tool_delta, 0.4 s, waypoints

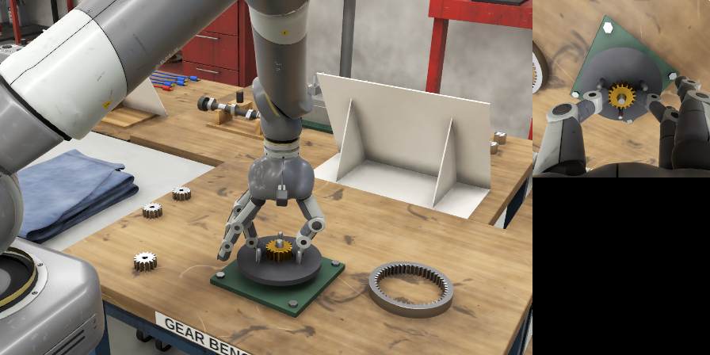R 30 582 982, 0 100 0, -100 0 6, 41, tips 0 -33 175, 30 97 176, 0 32 178, -30 94 176. Base. Camera 1500, 0 42 91, 100 -1 0

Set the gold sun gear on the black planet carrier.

R501500502500500500492t500499500i500501500m500501500r500500500 B500500500
